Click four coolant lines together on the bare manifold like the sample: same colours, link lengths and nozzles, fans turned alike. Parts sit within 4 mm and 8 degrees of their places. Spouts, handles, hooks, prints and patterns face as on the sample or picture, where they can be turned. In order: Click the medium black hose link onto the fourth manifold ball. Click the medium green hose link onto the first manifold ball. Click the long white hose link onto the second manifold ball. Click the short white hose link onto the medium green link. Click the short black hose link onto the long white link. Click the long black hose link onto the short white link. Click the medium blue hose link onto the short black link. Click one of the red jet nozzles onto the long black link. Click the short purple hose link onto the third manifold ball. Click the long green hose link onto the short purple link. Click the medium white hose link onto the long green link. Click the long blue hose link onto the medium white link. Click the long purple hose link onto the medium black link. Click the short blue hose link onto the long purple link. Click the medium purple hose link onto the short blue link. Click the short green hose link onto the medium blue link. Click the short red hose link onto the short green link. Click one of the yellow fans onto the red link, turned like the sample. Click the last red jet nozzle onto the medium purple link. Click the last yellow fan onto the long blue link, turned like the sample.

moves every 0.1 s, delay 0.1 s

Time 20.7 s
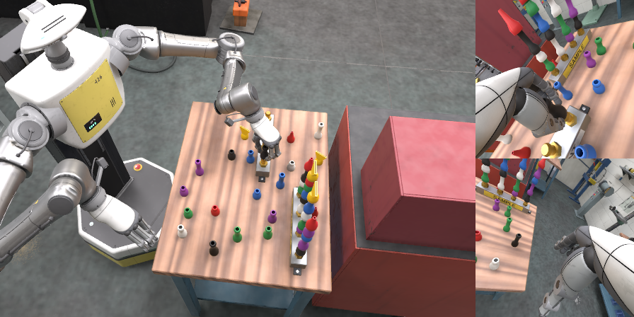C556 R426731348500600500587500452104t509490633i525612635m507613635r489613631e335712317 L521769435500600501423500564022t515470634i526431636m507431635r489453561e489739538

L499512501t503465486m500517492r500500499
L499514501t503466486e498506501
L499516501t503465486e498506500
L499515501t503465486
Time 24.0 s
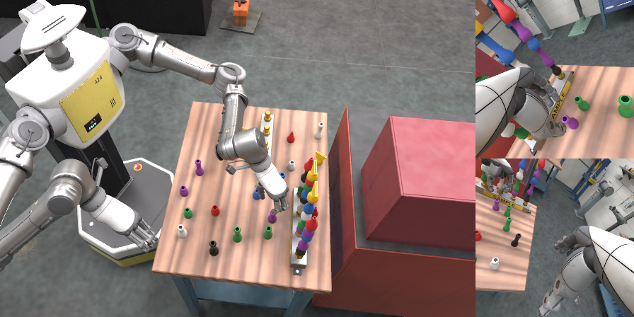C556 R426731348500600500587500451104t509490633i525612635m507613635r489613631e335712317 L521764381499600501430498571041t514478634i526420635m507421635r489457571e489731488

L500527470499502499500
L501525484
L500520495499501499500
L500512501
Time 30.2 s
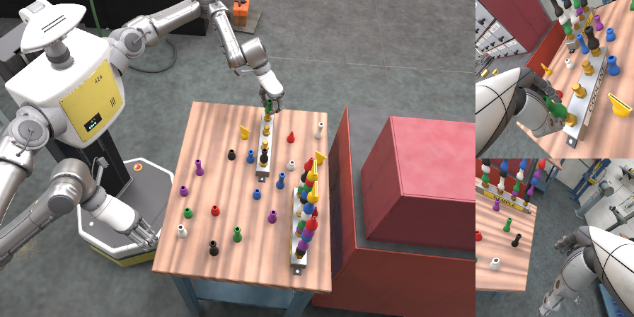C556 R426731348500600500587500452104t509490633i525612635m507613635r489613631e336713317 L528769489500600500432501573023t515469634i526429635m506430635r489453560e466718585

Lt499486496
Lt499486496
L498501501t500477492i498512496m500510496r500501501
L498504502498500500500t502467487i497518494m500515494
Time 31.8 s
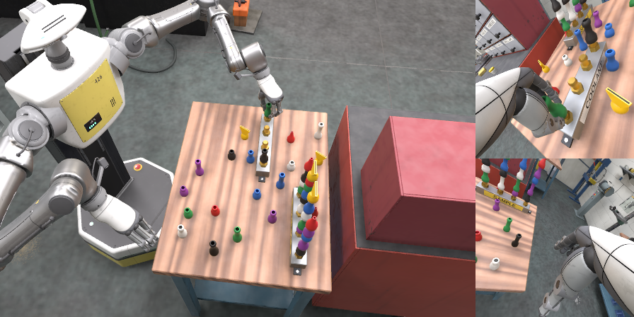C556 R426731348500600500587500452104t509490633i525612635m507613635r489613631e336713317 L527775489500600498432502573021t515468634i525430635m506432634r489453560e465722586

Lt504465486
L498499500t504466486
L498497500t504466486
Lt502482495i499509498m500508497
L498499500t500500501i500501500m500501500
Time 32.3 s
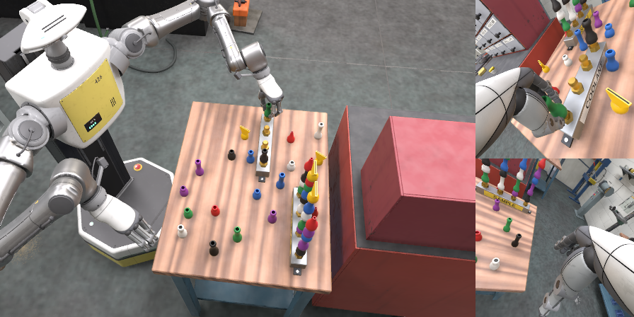C556 R426731348500600500587500452104t509490633i525612635m507613635r489613631e336713317 L527775489500600498432501573021t515468634i526430635m506432635r489453560e465721586

L498498499t500501500i500499500m500500499
L498496499502500500500m500500499
L498490500t500500499i500499499m500500499
L498480500m500500499
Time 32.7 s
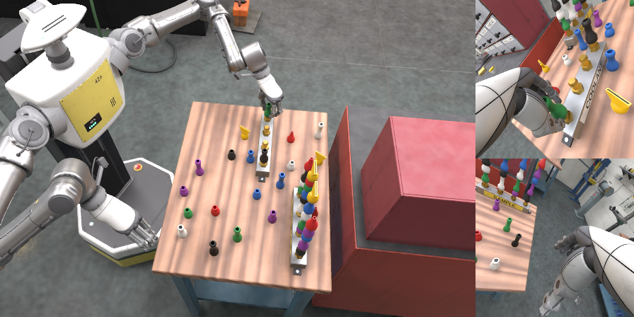C556 R426731348500600500587500452104t509490633i525612635m507613635r489613631e335713317 L527774489500600499432500573026t515471634i526427636m506429635r489453560e465721585

L501470499t499504500i500496500m500496500r500500501
L505463498t499508500i500492501m500491501r500502505
L517466495
L532478491i500497500r500501506
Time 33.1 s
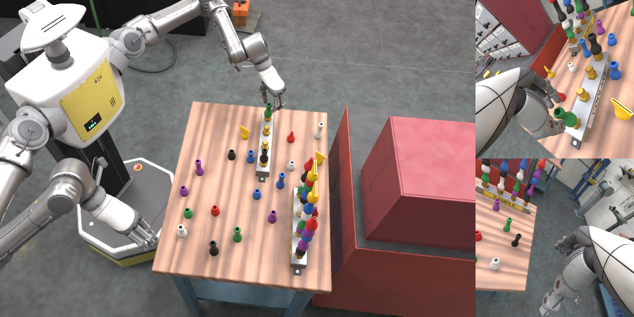C556 R426731348500600500587500452104t509490633i525612635m507613635r489613631e335713317 L529762489500600499432501573036t514476634i526422636m506424635r489454563e466716585

L544491487r500501506
L549499486r500501505
L548504486r500502504
L547507486r500501502
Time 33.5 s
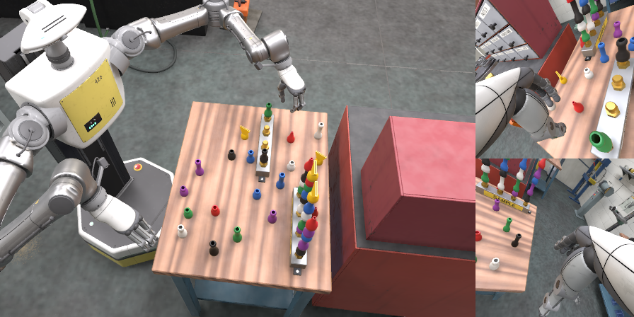C556 R427731348500600500587500452104t509490633i525612635m507613635r489613631e336713317 L547759483499600499432500573041t514478634i526421635m506421635r489456570e476720574

L547509486
L547512487
L543516488
L537518490
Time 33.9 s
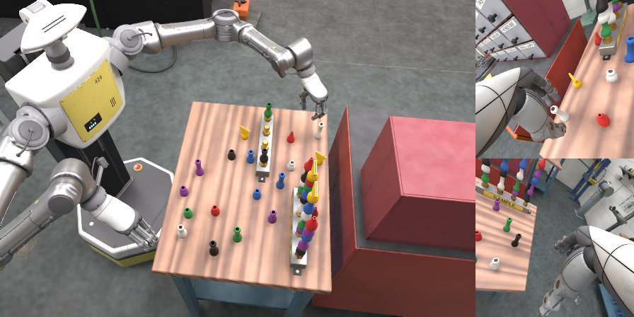C556 R426731348500600500587500452104t509490633i525612635m507613635r489613631e335712317 L567763477499600499432499573041t514478634i526421635m506421635r489457571e485726557

L528518493
L517516496
L507512498
L502506500
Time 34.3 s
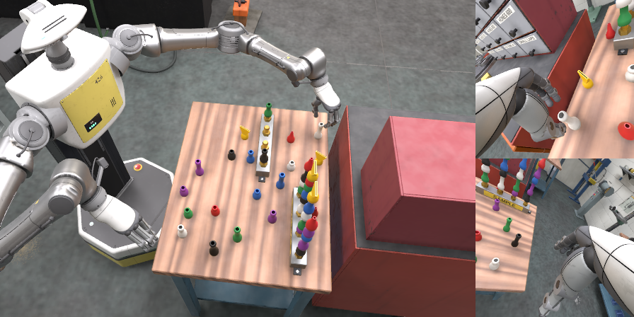C556 R426731348500600500587500452104t509490633i525612635m507613635r489613631e335712317 L577770474499600499432500573041t514478634i526421635m506421635r489457571e489729544

hold
hold
hold
L500511501501500500500
L500524501
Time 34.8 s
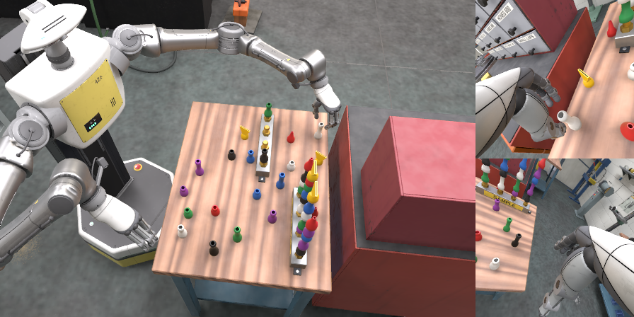C556 R426731348500600500587500452104t509490633i525612635m507613635r489613631e335712317 L578771474500600500432500573041t514478634i526421635m506421635r489457571e490730544

L500535501e499515493
L500538501e497516494
L499535501e497515494
L499527501t500499500i500502500m501501500
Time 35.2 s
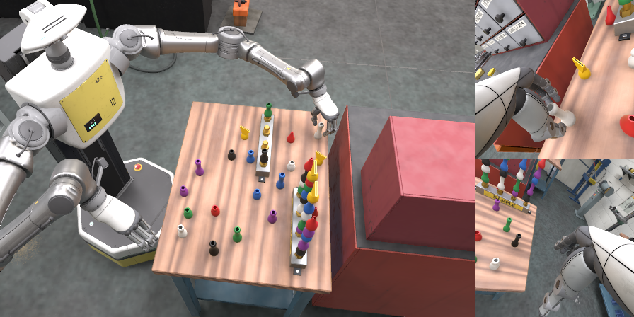C556 R426731348500600500587500452104t509490633i525612635m507613635r489613631e335712317 L578784474499600500432499573041t514478634i526421635m506421635r489457571e489735542

L498516500t501495500i500505500m501505500
L498507500m500505500
L499501501i500505500m500505500
Lt501497500i500505500m500505500
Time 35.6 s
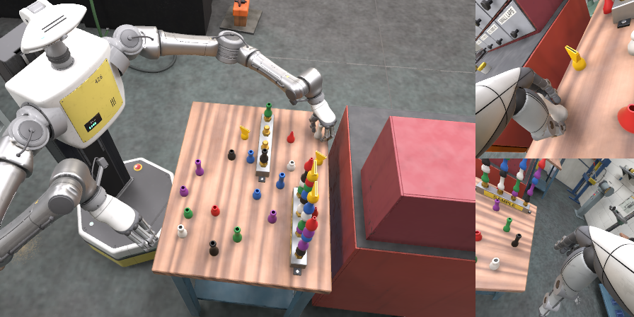C556 R426731348500600500587500452104t509490633i525612635m507613635r489613631e335712317 L578793474500600500432499573034t514475634i526425635m507425635r489457571e488739541

Lt500497500i500505500m500505500
Lt500497500i500505500m500505500
Lt500501500i500501500m500505500
Lm500502500
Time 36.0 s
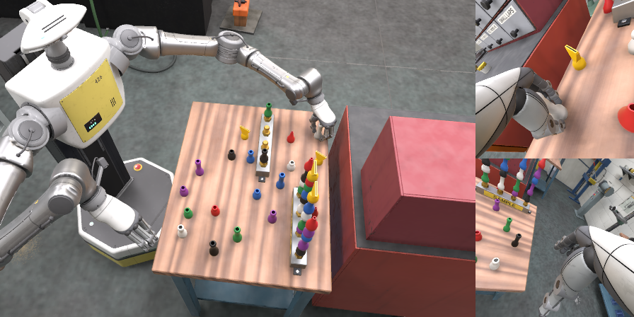C556 R426731348500600500587500452104t509490633i525612635m507613635r489613631e335712317 L578793474500600500432499573026t515473634i526430636m507430635r489457571e488739541

Lt500494499i499503499m500501499
Lt501487497i499506498m500503498r500500497
Lt501488498
L498497500t501490498r500500497
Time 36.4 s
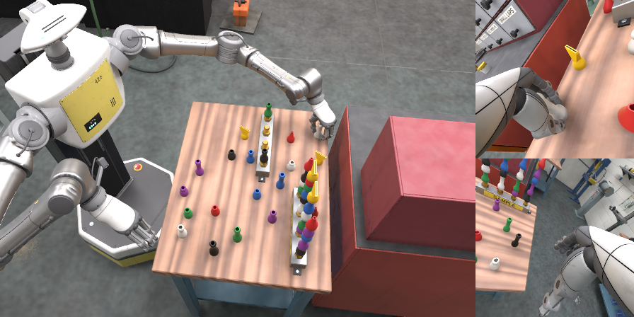C556 R426731348500600500587500452104t509490633i525612635m507613635r489613631e335712317 L578793474500600500432499573024t515472634i526431635m507431635r489457570e488739541

L494489500t501490498m499504499r500500497
L488479500t501490498i499506499r500500497
L477472499t501489498r500500497
L466469498t501488497m500505498r500499497
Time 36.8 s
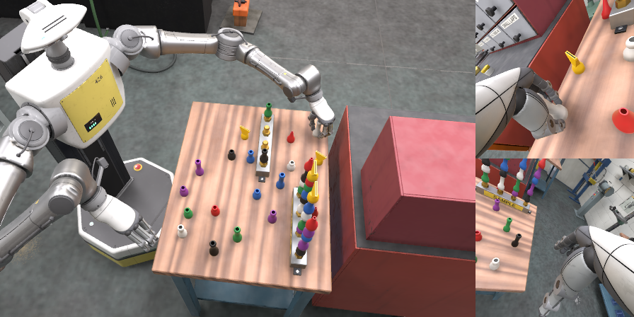C556 R426731348500600500587500452104t509490633i525612635m507613635r489613631e335712317 L575787474500600501432500573024t515472634i526431635m506432635r489457566e488737544

L458469498t501487497i499507498r500499497
L453471497t501486497i499508498m500506498r500499497
L450474497t501486497
L449476497t501486497r500499498
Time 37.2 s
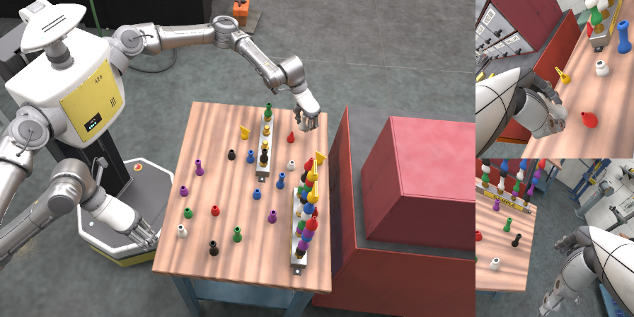C556 R426731348500600500587500452104t509490633i525612635m507613635r489613631e335712317 L558775473501600501432500573024t515471634i526431636m507432635r489455562e484733557

L448480497t501486497
L448483496t501486497r500498499
L451488497500500501500t501486497
L457494497t501486496e494493511
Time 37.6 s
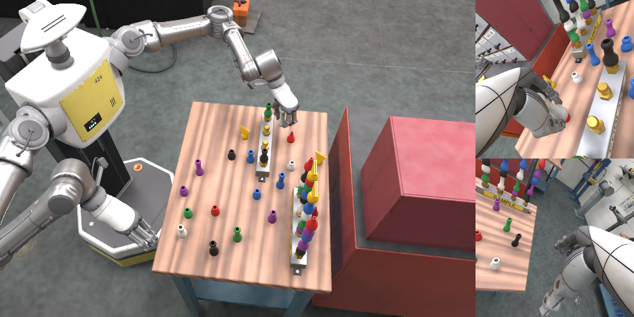C556 R426731348500600500587500452104t509490633i525612635m507613635r489613631e335712317 L537768472501600500432500573023t515471634i526431636m507432635r489454561e479730567

L469502498t501486496
L481507499t501486496
L491506499t500487497
L496502500t500487497
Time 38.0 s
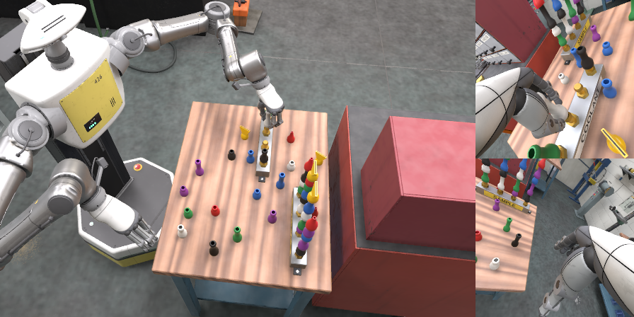C556 R426731348500600500587500452104t509490633i525612635m507613635r489613631e336713317 L526769471500600501431500573023t515471634i526431636m507432635r489453560e476728572

Lt500487497
Lt500486497
L499500500t501483495i498509497m500507497
L500503500500500502500t502472490i497515494m500512494
L501507500500500503500t503466487i497518493m499515493
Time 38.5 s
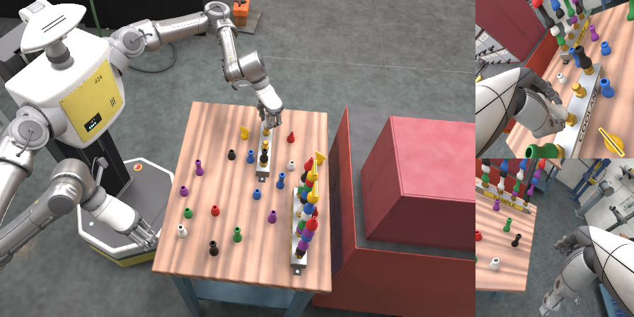C556 R426731348500600500587500452104t509490633i525612635m507613635r489613631e335713317 L525769471500600500432500573023t515471634i526431636m507432635r489453560e476729572

L501509500t503465486i497519493m499516493
L500511501500500501500t503465486
L499514501t503465486
L499517501t503466486
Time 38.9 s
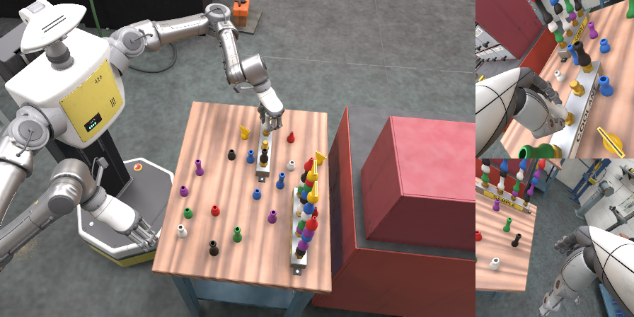C556 R426731348500600500587500452104t509490633i525612635m507613635r489613631e335713317 L526773471497600501432497573022t515470634i526432635m507433635r489453560e476730571

L499516501t503465486
L499516501t504465486m499516493
L499510501500500501500t504465487
L499502501t504465487
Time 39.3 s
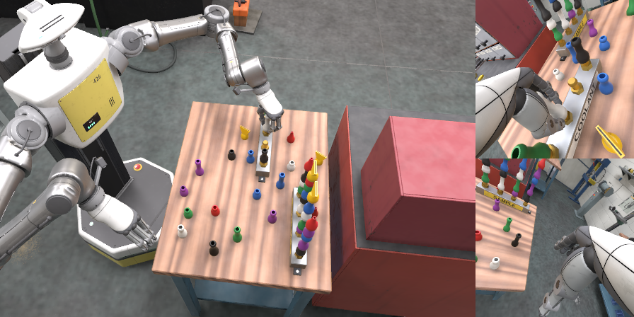C556 R426731348500600500587500452104t509490633i525612635m507613635r489613631e336713317 L525775471498600500432499573021t515471634i525433635m506433634r489453560e476732571

L499501501t504465487
Lt504465487
L499502501t504465487
Lt504465487
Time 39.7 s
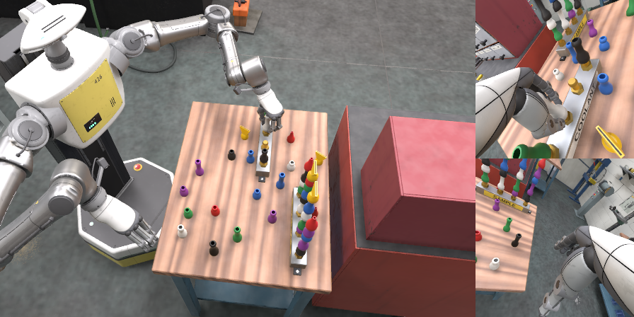C556 R426731348500600500587500452104t509490633i525612635m507613635r489613631e336713317 L526775471497600500432498573021t515471634i525432635m506434634r489453560e476732571

Lt504465487
L499499501t504465487
L499497501t503473491i498514496m500512495
L499498500t501491498i499505499m500504499
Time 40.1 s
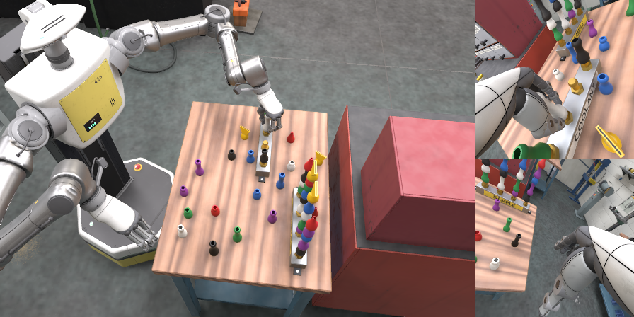C556 R426731348500600500587500452104t509490633i525612635m507613635r489613631e336713317 L525775471497600500432497573021t515471634i525432635m506434634r489453560e476732571

L499499500t500501500i500500499m500500499
L499498501500500498500m500499500
L499494501500500497500t500501500i500499500
L499484501499501497500m500499500
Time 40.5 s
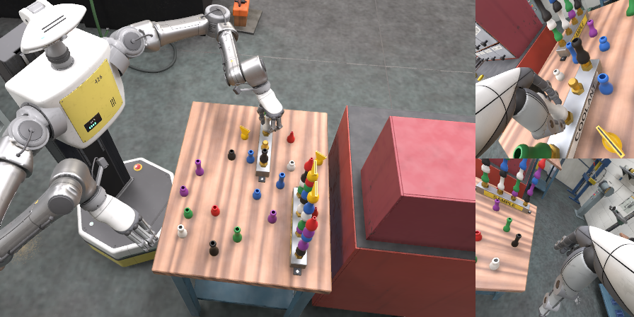C556 R426731348500600500587500452104t509490633i525612635m507613635r489613631e335712317 L525775471498600501432498573026t515473634i526430635m506432635r489453560e476732571

L499473501499502498500t500502499i500498500m500498499
L499462500500504499500t499505500i500494500m500492500r500501503
L500455498500505500500t499506500i500491500m501490501r500501506
L505455491500505500500t499504500
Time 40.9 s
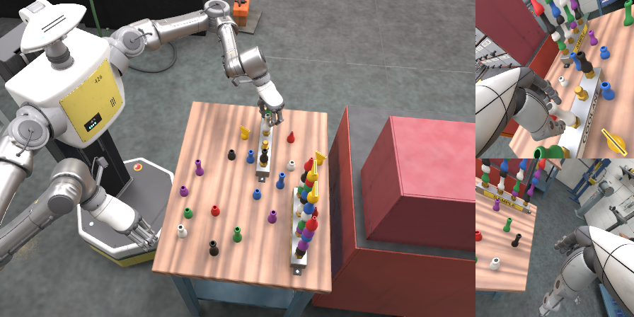C556 R426731348500600500587500452104t509490633i525612635m507613635r489613631e335712317 L526762471501600500435501576033t514476634i526426635m506427634r489454562e476726572

L511464481500505501500r500501506
L519488470500506501500m500498500r500502505
L524513464500506500500m500499500r500502504
L524530463500505499500
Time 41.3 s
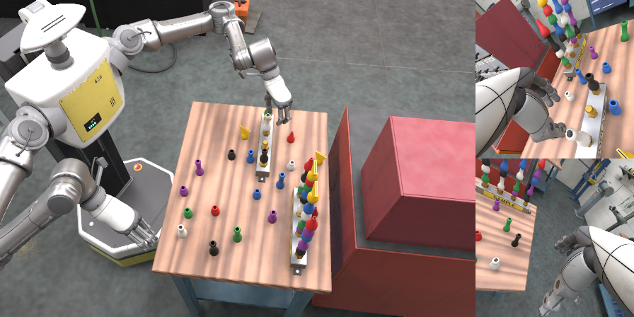C556 R426731348500600500587500451104t509490633i525612635m507613635r489613631e336713317 L531753462499600500441500581041t514479634i526421635m506421635r489456570e482722564

L523534464500505499500r500500501
L521537466500506499500t500499501
L520539469500506499500
L517538472499505499500
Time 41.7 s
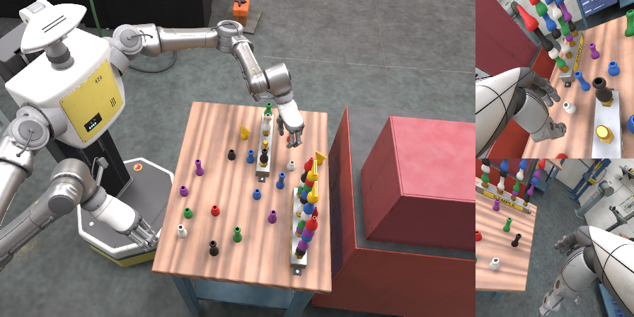C556 R426731348500600500587500452104t509490633i525612635m507613635r489613631e336712317 L541767447499600501448499585041t514479634i526421635m506421635r489456571e488731547

L515533477499504499500
L510527484
L506519491500502499500
L502511497
